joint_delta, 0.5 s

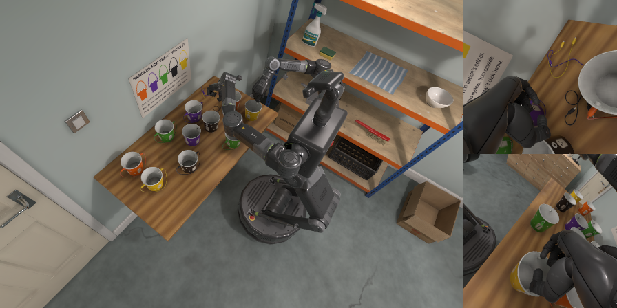R joints 64 64 -59 110 109 -74 -46, 382 -219 963, -5 1 -100, 4 100 0, 11, tips 17 29 106, 17 66 108, 6 44 74, -10 40 66, -22 39 59. L joints 86 -7 -85 48 55 -72 37, 617 -79 938, -6 20 -98, -95 30 12, 11, tips 17 -28 107, 17 -65 108, 6 -43 74, -10 -40 66, -21 -39 59. Torso joints 301. Base. Camera -29 845 2143, 24 -46 -85, -83 -56 7

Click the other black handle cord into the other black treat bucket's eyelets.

R500500500500500500500501t500500500i500500501m500500500r500500500l500500500 L440473477448448532564501t500500500i499500499m500500500r500500500l500500500 B500500500
